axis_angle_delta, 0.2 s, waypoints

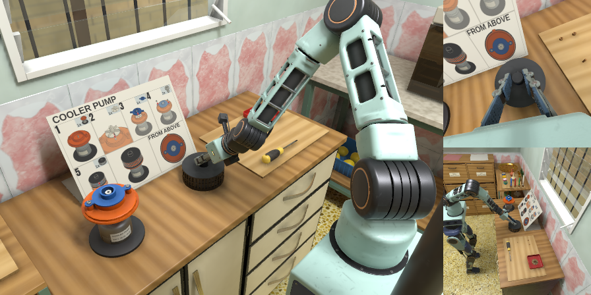R 584 -76 935, 69 -9 -71, -13 -99 1, 30. Base. Camera -81 547 1637, 56 -59 -59, -71 -70 3

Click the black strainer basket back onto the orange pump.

position: 0.0 0.2 1.7; rotation: -0.10 0.01 1.00 0.2; gripper: 0.0
base: 0.0 0.0 0.0
